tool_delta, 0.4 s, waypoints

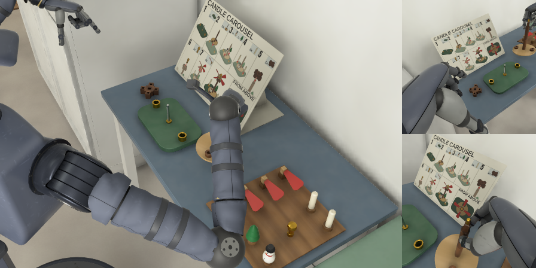R 44 882 961, -28 89 35, 57 -14 81, 6, tips 15 30 124, 16 58 126, 7 45 63, -10 41 56, -22 42 51. L -384 809 1239, 27 90 -33, -94 17 -31, 72, tips 15 12 123, 15 -105 124, 6 -44 74, -10 -40 66, -21 -39 60. Base. Camera 1838, 0 71 71, 100 1 0

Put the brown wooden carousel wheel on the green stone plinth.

R596520492491497519494t501514496i502486495m500500500r499502499l500500500 L500500500500500500499t500500500i500500501m500500499r500500500l500500500 B500500500
